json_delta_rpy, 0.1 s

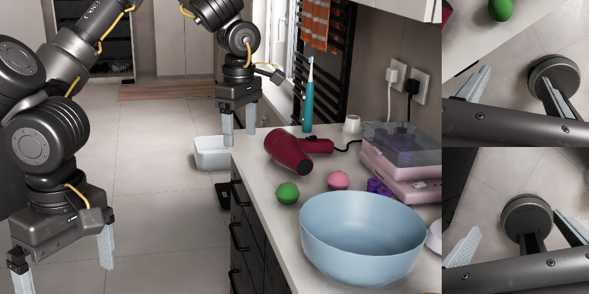R 456 19 140, 0 0 -100, 0 -100 0, 110. L 376 532 160, 4 -1 -100, 0 -100 1, 74. Camera 912 -279 552, -54 74 -40, 81 59 0

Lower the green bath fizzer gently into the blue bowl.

{"left": {"position": {"x": 18.5, "y": 11.0, "z": -10.3}, "rotation": {"roll": 0.2, "pitch": -1.0, "yaw": 0.0}}}
